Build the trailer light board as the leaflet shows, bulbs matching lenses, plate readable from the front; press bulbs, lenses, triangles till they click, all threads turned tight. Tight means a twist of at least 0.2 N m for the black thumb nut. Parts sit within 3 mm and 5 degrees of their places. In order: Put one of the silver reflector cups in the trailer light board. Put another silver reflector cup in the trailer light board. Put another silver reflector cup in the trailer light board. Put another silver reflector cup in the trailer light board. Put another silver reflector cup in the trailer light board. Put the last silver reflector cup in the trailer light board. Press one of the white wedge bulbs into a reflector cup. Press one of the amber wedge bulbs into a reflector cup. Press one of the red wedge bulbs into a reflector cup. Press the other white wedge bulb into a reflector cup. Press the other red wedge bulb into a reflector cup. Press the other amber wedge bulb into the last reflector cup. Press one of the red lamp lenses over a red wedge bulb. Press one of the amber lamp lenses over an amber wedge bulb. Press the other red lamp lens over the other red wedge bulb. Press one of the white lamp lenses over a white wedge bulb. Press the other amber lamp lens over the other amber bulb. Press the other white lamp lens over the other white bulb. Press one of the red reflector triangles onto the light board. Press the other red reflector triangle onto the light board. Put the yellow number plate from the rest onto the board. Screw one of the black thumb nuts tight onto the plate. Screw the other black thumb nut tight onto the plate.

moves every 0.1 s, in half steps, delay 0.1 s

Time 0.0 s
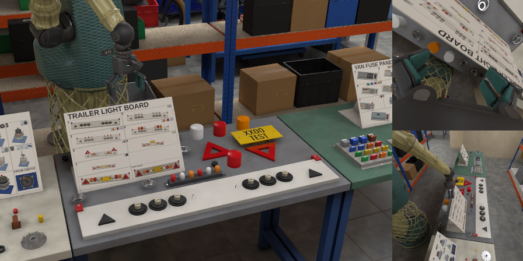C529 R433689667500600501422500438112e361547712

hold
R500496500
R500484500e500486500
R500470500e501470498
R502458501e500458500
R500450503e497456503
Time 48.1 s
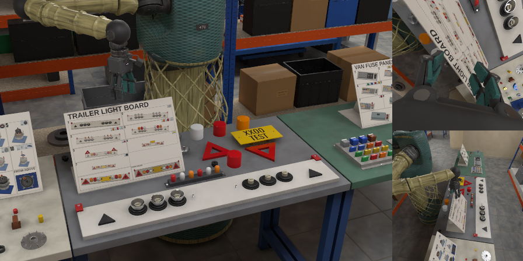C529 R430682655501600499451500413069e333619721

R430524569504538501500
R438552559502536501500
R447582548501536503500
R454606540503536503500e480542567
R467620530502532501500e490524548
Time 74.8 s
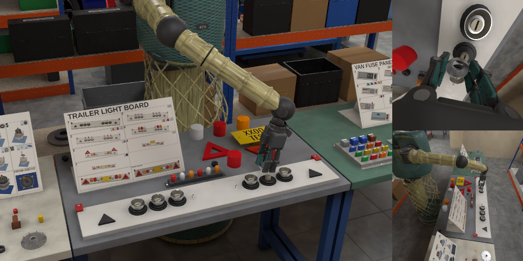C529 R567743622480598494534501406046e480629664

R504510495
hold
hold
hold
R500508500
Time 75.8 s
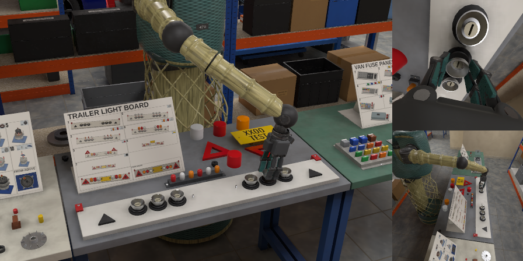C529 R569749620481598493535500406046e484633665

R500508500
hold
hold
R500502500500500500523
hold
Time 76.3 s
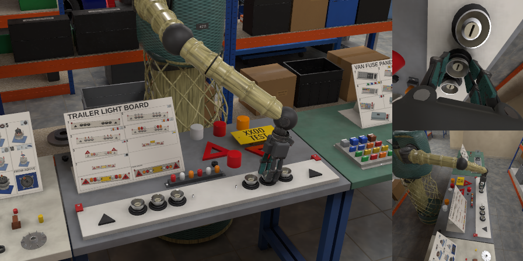C529 R569751620481598493535500406046e484635665

hold
hold
R499490502
R499476502
R490464503
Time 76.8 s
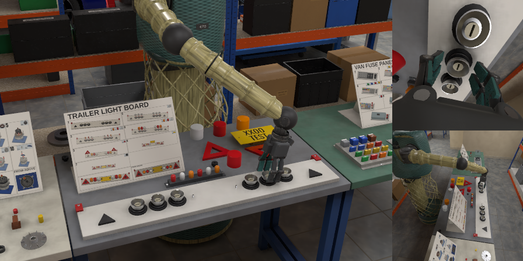C529 R569750620481598493535500406069e484635665

R474460507501500496500
R448464512503500493485
R421472516504500491500e399464477
R401482521504500491478e379470480
R386490526506500490500e366472486
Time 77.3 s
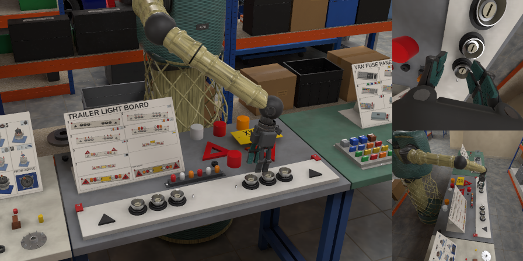C529 R556741623486599494535499406048e469625661

R384492527506502490494e363474493
R386498528506502490500e369484500
R397502526506500490500e379490506
R408510521506500491500e395498510
R422516517505500493500e418502511
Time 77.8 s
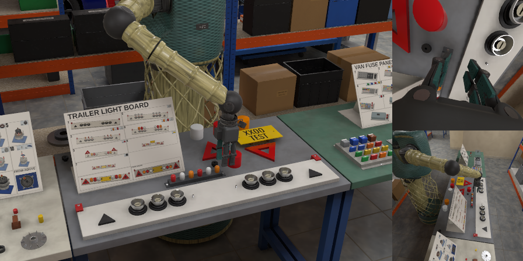C529 R526740630497600498535499406040e434618659

R441520513504500495500e438506510
R460516510e458506507
R474512507e477508504
R486506503500500500500
R496504500
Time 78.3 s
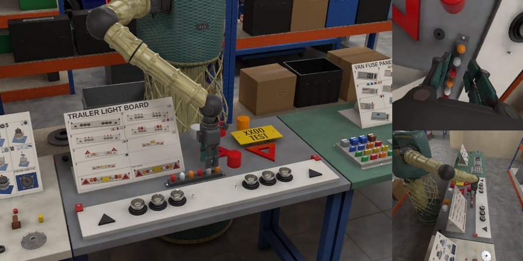C529 R513744633500600500535500406040e418620661

hold
R502500501
hold
R502506501
R502516501
R502526501
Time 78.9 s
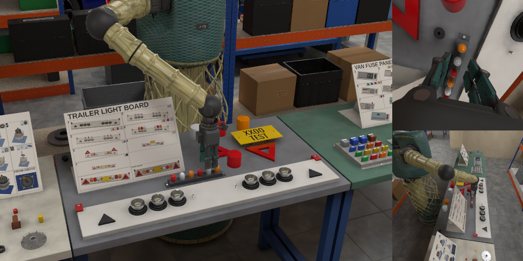C529 R513745633500600500535500406040e418620662

R502532501
R502528501
R502518501
R499508502
R499502502
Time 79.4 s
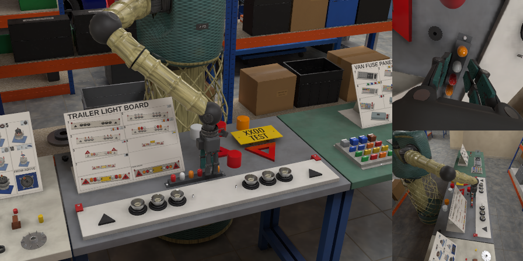C529 R513752633500600500535500406040e421624661

hold
hold
R500500500500500500467
hold
hold
hold
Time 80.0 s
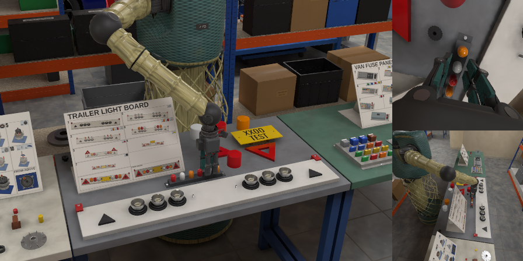C529 R513753633500600500535500406026e421624661

hold
hold
R502490501e493500502
R502474501e490490503
R508460497e497482501
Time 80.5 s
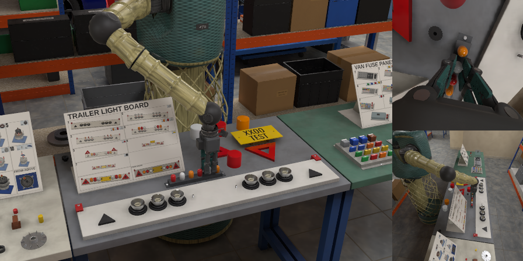C529 R513751633500600500535500406017e420624661

R521452491e509478499
R544450481e527482496
R568452469e550490492
R587458459
R598470453
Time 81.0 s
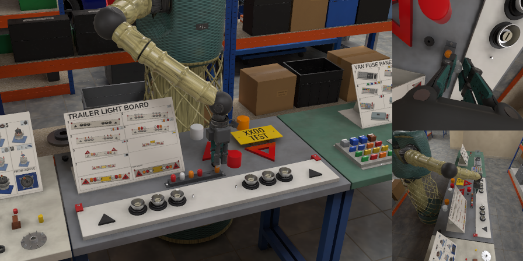C529 R525738627500600500535500406017e425619660

R596484454e589514492
R585500458e581526496
R572512466e572530498
R558518473
R540514479
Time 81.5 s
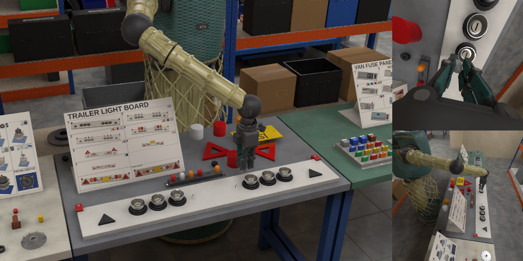C529 R548737616499600501535501406017e448624659

R523512490
R510508496
hold
hold
hold
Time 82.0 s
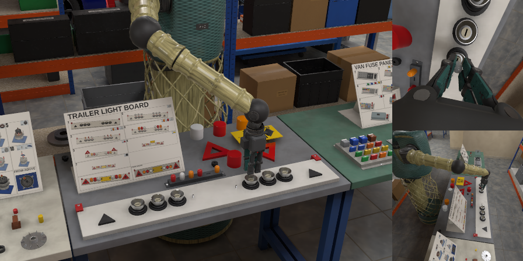C529 R553739614500600500535500406017e456627659

R499510502
R499520502
R499524502
R498520499
R498522499
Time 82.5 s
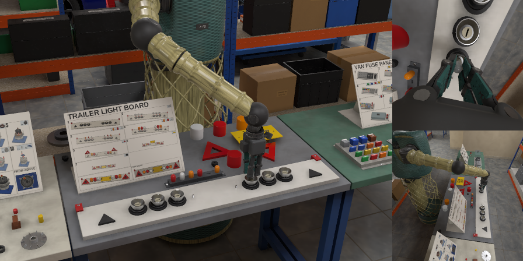C529 R552744614500600500535500406017e456629659

R500526500e502524501
R500524500e502522501
R500522500
R500522500
hold
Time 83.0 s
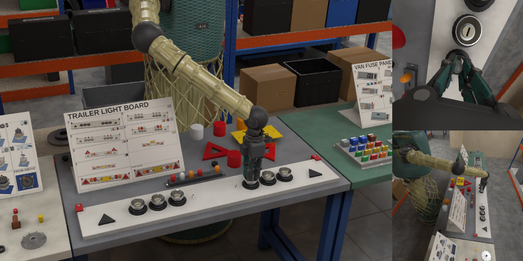C529 R552746614500600500535500406017e457632659

hold
R499512502
R499502502500500500524
R501500503
hold
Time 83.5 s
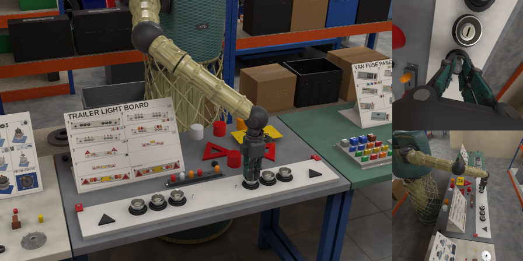C529 R552747614499600500535500406023e457631659

R500496500
R498494499
R498484499
R496470500
R485460505
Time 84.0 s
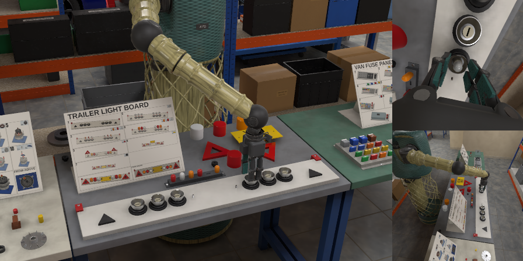C529 R552744614500600500535500406041e457630659

R468460511e456474498
R442466516
R419476520
R401488523e403470505
R388500529e389482510
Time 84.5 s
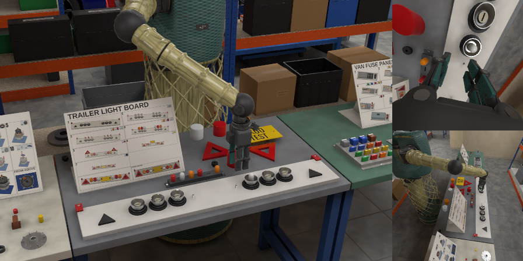C529 R537736618500600499535499406041e443621659

R381510528e392490513
R385520525e401492517
R399528522e414504517
R414526517
R429526515502500501500
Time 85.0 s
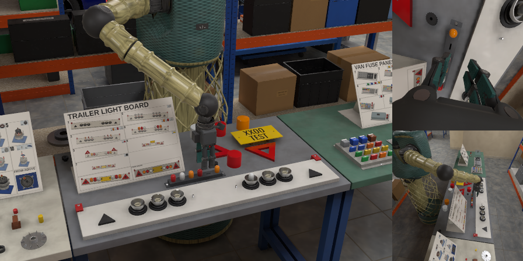C529 R507740624500600499535499406041e415619662

R446520511
R465514508
R481508503
R491504501
R497502501
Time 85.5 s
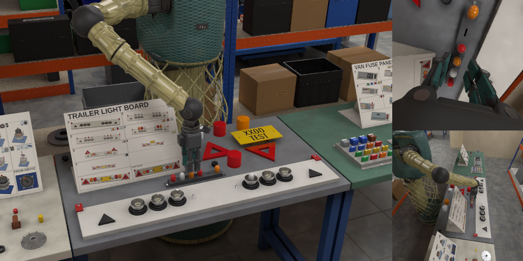C529 R496744626500600500535500406041e405619665

hold
R502500501
R502502501
R504510501e498514499
R503522503e505516498
R501530503e508518497
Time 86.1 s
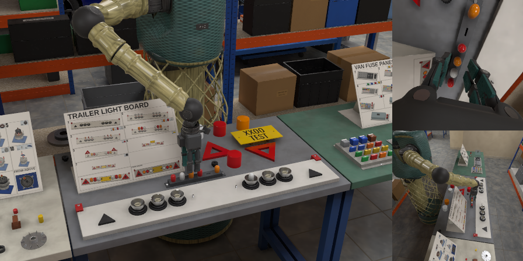C529 R496745626500600500535500406041e405621665

R502530501
R502522501
R501516503
R502506501
hold
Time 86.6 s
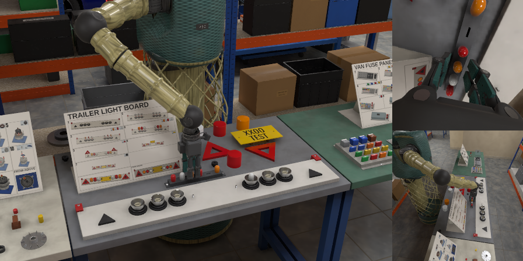C529 R496752627500600500535500406041e407624664

hold
hold
R499498502500500500467
hold
hold
R502500501
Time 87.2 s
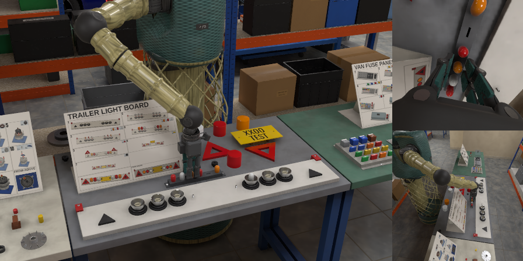C529 R496752627500600500535500406017e407624664

hold
hold
R500492500
R500476500
R496460494
R489448485e477480508
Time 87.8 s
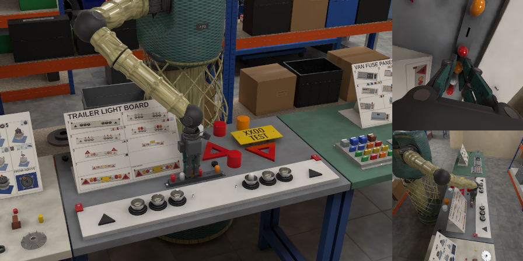C529 R496750627500600500535500406017e406623664

R476446469
R457450446
R443458428
R429470418e467502513
R423480412e470512512
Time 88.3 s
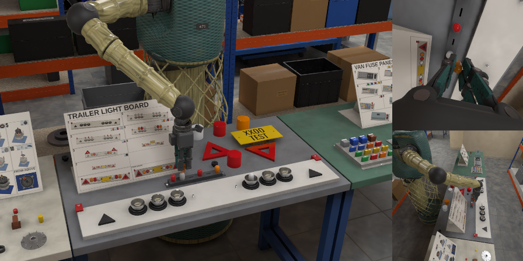C529 R487737615500600500535500406017e399617667

R421490413e480514507
R422498413e490514503
R421504417e493518502
R427508424e498522499
R435512436e503522497
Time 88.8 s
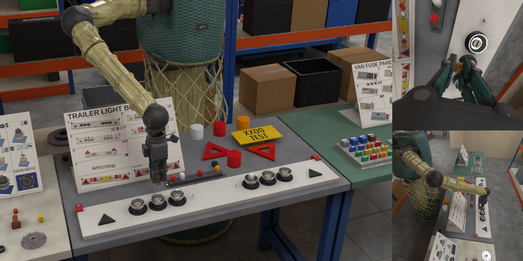C529 R466735591500600501535501406017e394622669

R445514448e503524497
R458514460e506520496
R472514474e508512497
R486512486e504508500
R496508494e502506501
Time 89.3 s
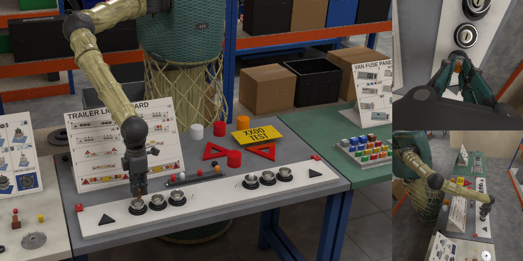C529 R452739577500600501535501406017e395627668

hold
R500498500
hold
hold
R502508501
R502516501
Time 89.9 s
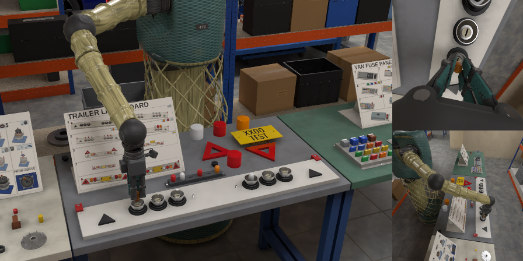C529 R451740576500600500535500406017e395628668

R502520501
R500518500
R499520502
R501524503
R502524501
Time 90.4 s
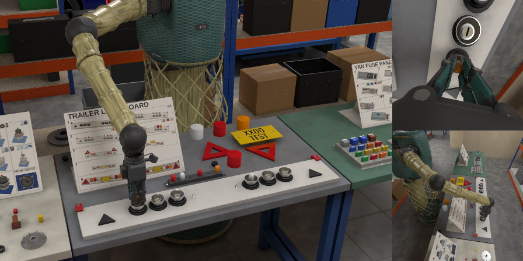C529 R451745576500600500535500406017e397631667

R502522501
hold
hold
R502512501
R501502503500500500524e492502503
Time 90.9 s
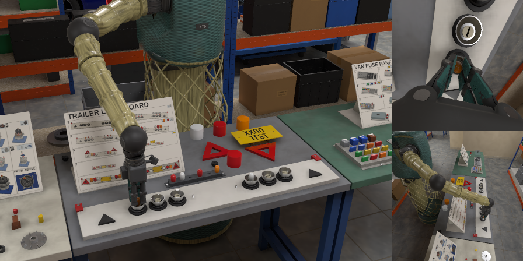C529 R451746576500600500535500406017e398631667

R501500503
R502498501
hold
R499494502
R499484502
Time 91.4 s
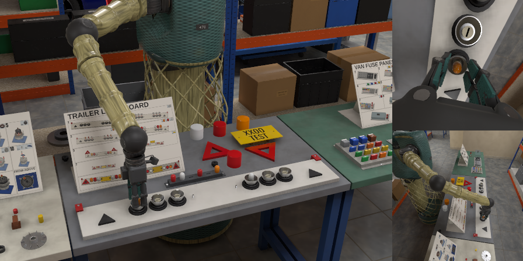C529 R451746576500600500535500406041e397631667

R501472503
R508466512
R516466526
R534472546e479478509
R546480563
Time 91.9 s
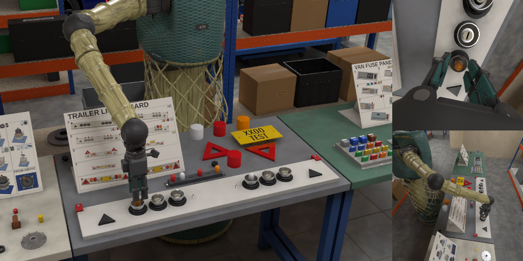C529 R453740579500600500535500406041e394626668

R554490580
R563496590
R566504595e491484505
R560512593e495498502
R551520583
